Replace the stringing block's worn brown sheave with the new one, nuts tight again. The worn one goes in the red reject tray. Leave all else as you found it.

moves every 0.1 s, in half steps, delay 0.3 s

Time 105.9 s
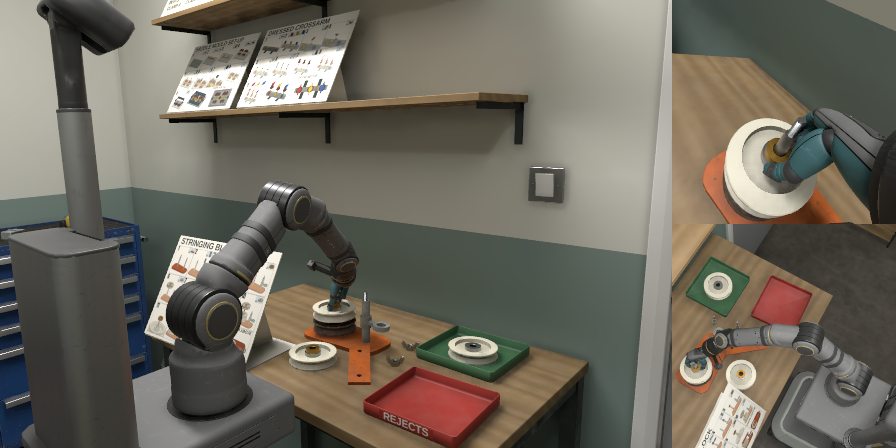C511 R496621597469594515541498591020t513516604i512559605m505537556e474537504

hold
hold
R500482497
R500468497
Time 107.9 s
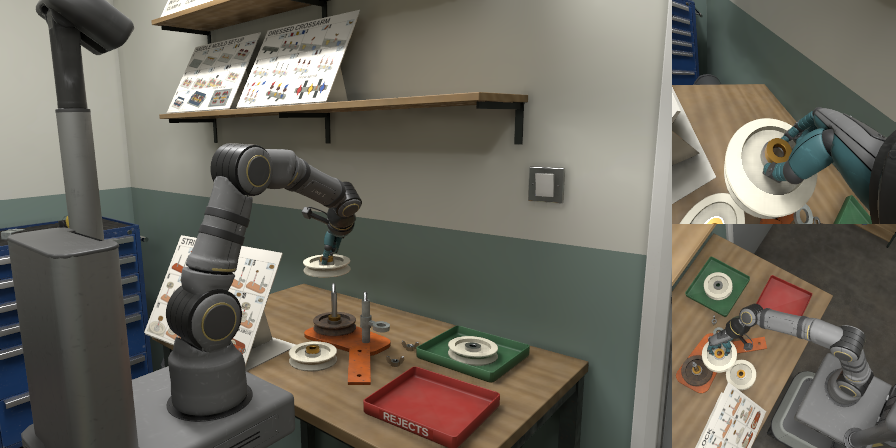C511 R492583570467594511524497597020t513515604i512559605m505538553e458517482

R482606387499478502500
R483614392499478502500
R482614397500478500500
R482614399500478500500
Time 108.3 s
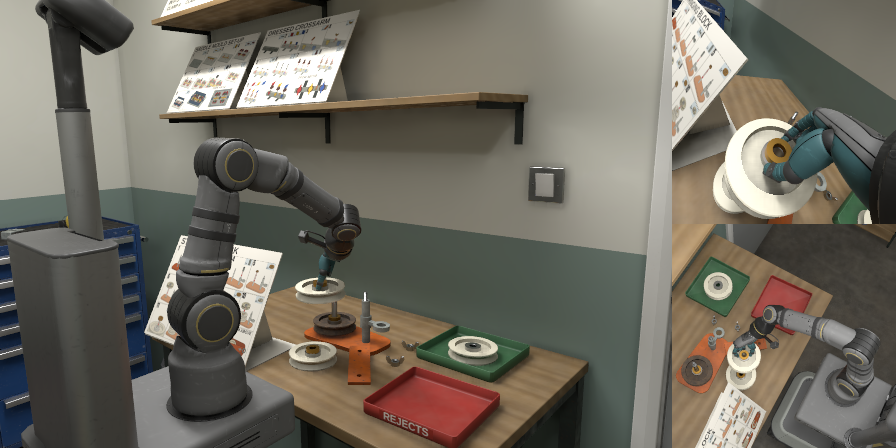C511 R488594550466594507513497599020t513515604i512559605m505538553e453515475

R483608408500480500500
R485602418497480500500
R488594436497484500500
R493586452498486499500e560530524
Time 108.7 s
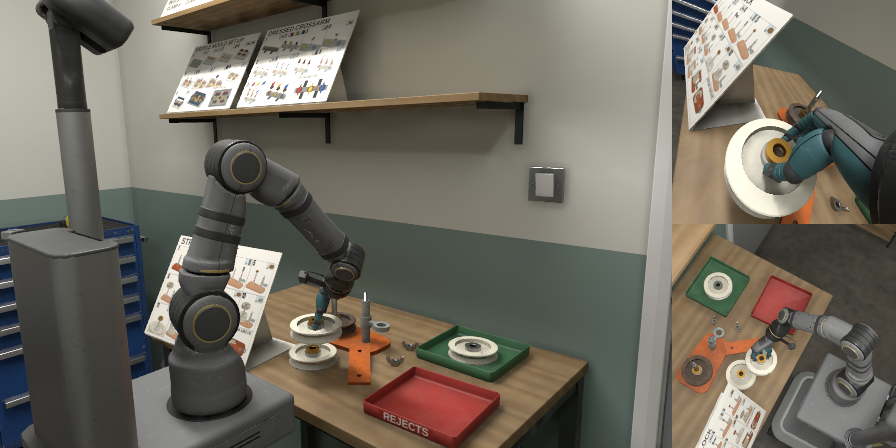C511 R486612534466594503501497600020t513515604i512559605m505538553e457515475

R496576471500488500500
R498566483
R499552492
R500538497
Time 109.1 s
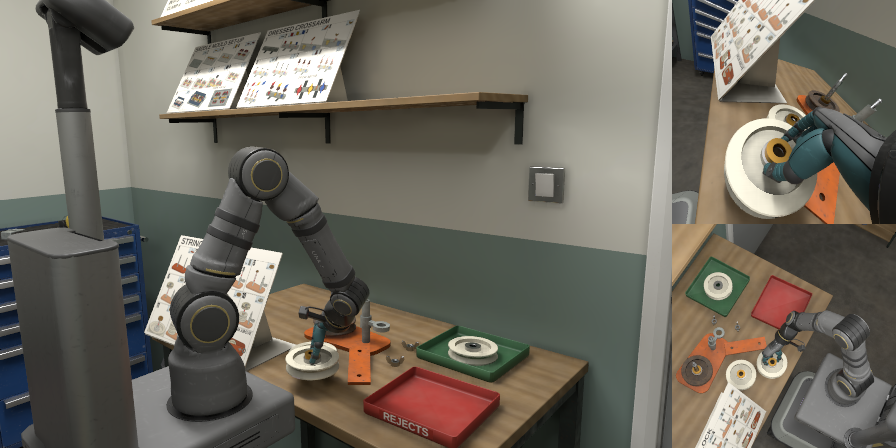C511 R484627524465594500493498600020t513515604i512559605m505538553e466519477

hold
hold
hold
hold
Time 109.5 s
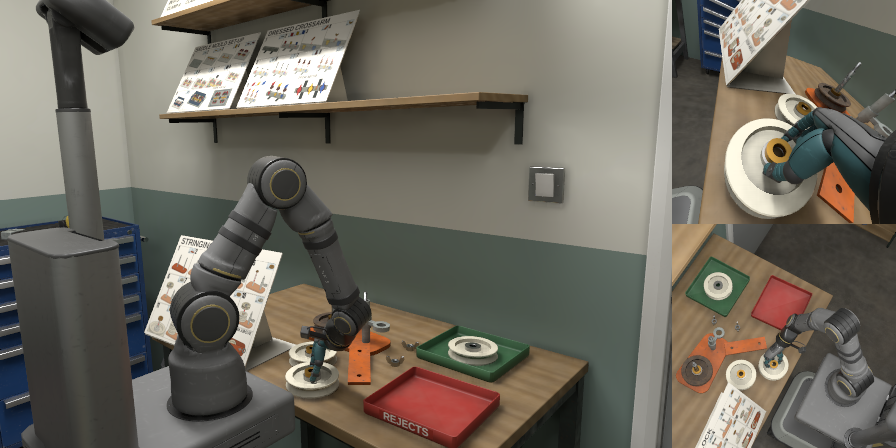C511 R484635523465594499490498599020t513515604i512559605m505538553e473523480

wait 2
R501500498t501509499i501490498
Rt499500500i500499500
Rt500499500i500501500
Rt500498500i500501500
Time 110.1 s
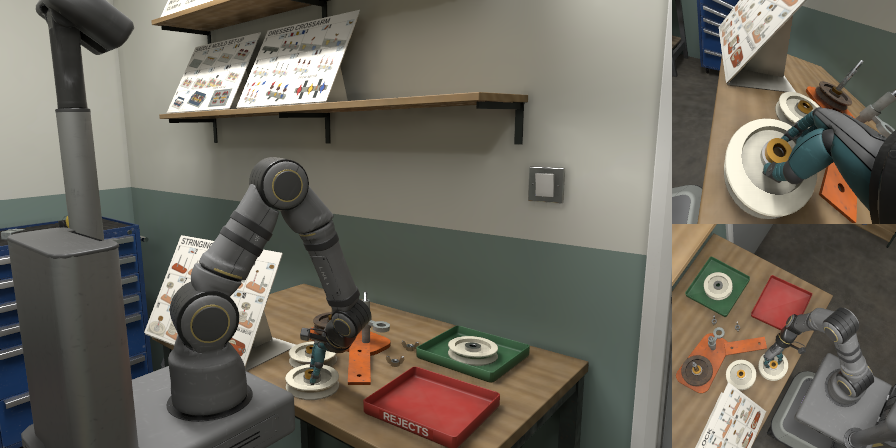C511 R484636523466594498490498599020t513515604i512559605m505538553e474524481

R500500500t500498500i500501500
Rt500497500i500502500
Rt500492500i501509500m500499504
Rt500491500m500499506
Rt500492500m500498506
Rm500500505
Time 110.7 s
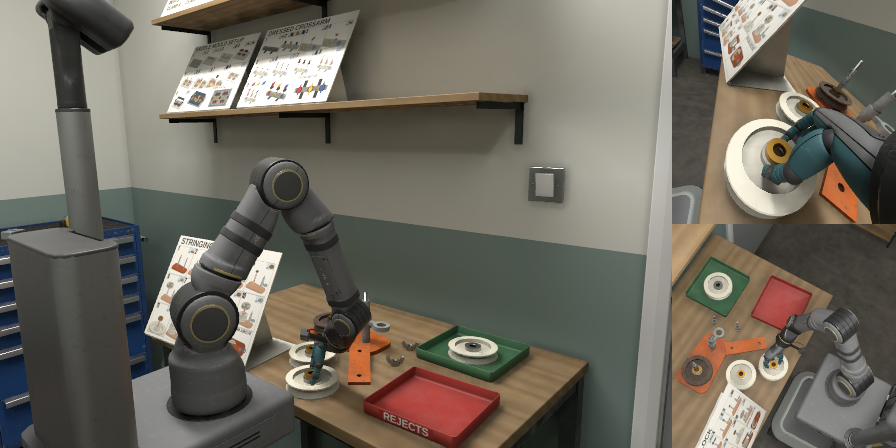C511 R483636523466594499490498599025t513512604i512563605m505538553e474524481

Rm500500504
hold
Rt499500500
Rt500501500
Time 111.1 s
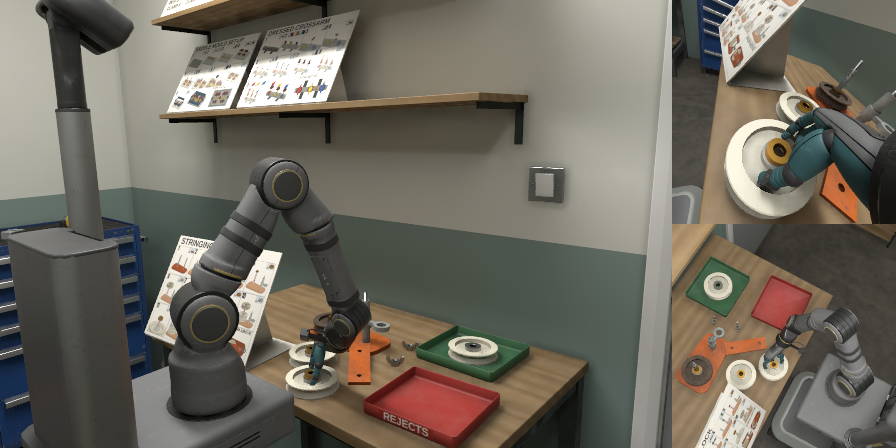C511 R483636523466594499490498599036t513505604i513570605m505536559e474524481

Rt500502500
hold
R500494500t500503500m500500501
R500482500t499503500
R502460501
R502434501500502500500t500502500
R504408511500508500500
R505386522500514500500
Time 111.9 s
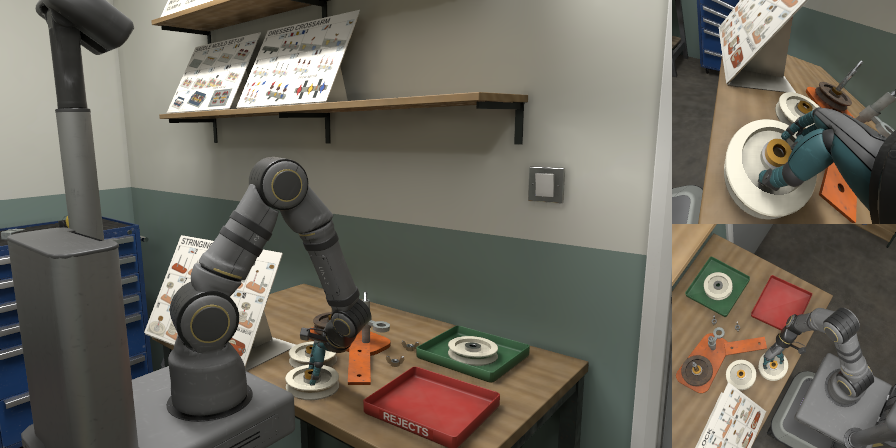C511 R483635523466594499490498599034t513506604i513570605m505536562e474524481

R508376543500520500500
R511372561499522502500
R515382582499524502500
R518396601500524500500
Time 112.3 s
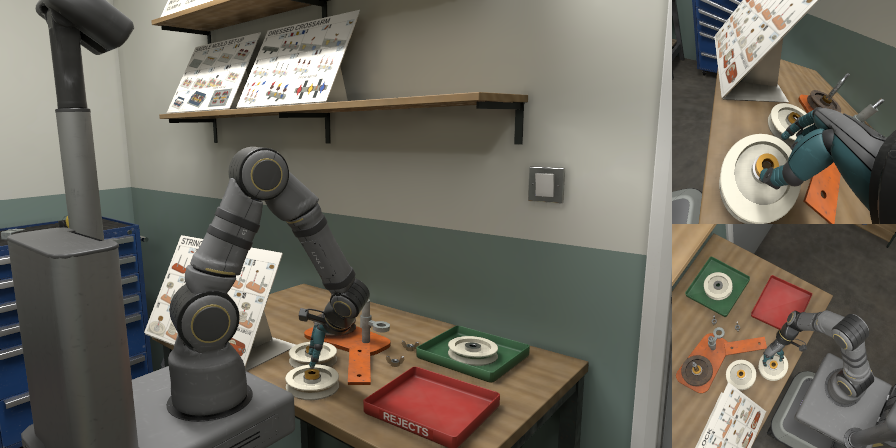C511 R484624524466594500493498600033t513508604i513570605m505536563e464518477

R521418619502526501500
R522442633502526501500
R525466643502526501500
R526482647502526501500
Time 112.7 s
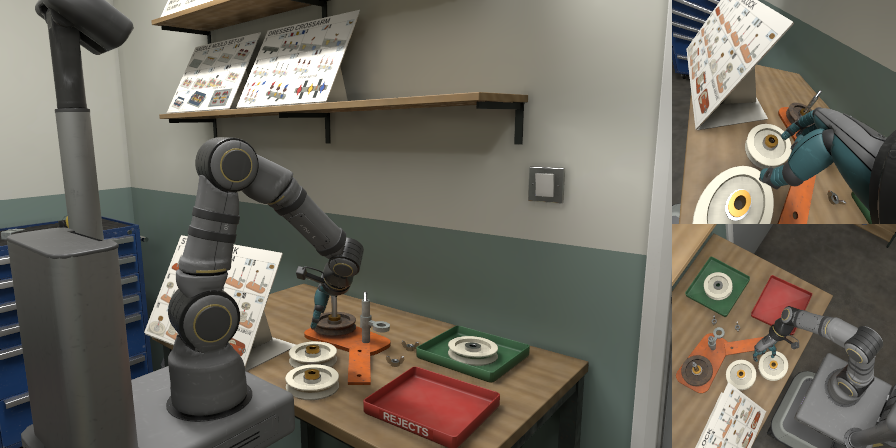C511 R486605535466594503505499600033t513508604i513570605m505536563e453514473

R527492649503526500500
R528498651503526500500
R526502647501526498500
R525506643501524498500
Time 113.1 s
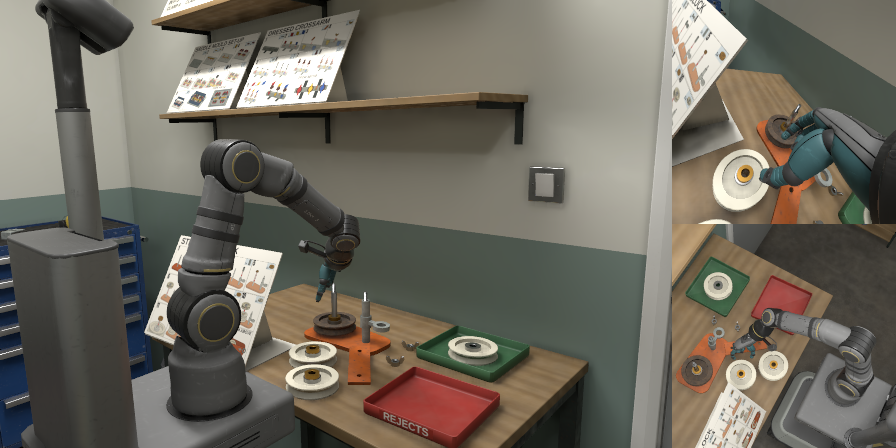C511 R489598555466594507518499598033t513508604i513570605m505536563e456516478

R522508627501522498500
R520510610503518500500
R517508587503516500500
R512508564503512500500
